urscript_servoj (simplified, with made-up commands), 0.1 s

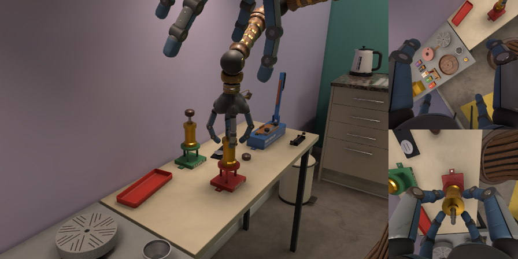R joints 24 82 -120 107 72 -65 -29, 548 -17 188, 1 0 -100, -48 87 0, 66, tips 0 -43 179, 44 0 179, 1 43 179, -43 -1 179. L joints -17 99 74 147 -90 -110 -42, 397 473 585, 43 -4 -90, -7 -100 1, 195, tips 0 110 179, 110 0 179, 0 -110 179, -110 0 179. Torso joints 565. Base. Camera 169 958 627, 44 -82 -36, -88 -47 -1
right: servoj([0.4118, 1.4354, -2.0890, 1.8688, 1.2513, -1.1281, -0.5082])
right: rq_move(168)
right: set_thumb([0.000, -0.043, 0.179])
right: set_index([0.044, 0.000, 0.179])
right: set_middle([0.001, 0.043, 0.179])
right: set_ring([-0.043, -0.001, 0.179])
left: servoj([-0.2966, 1.7260, 1.2976, 2.5703, -1.5628, -1.9120, -0.7395])
left: rq_move(0)
left: set_thumb([0.000, 0.110, 0.179])
left: set_index([0.110, 0.000, 0.179])
left: set_middle([0.000, -0.110, 0.179])
left: set_ring([-0.110, 0.000, 0.179])
set_torso([0.565])
set_base([0.000, 0.000, 0.0000])

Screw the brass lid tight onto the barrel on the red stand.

right: servoj([0.3837, 1.4771, -2.1239, 1.8657, 1.2841, -1.0847, -0.9076])
right: rq_move(169)
set_base([0.000, 0.000, -0.0002])
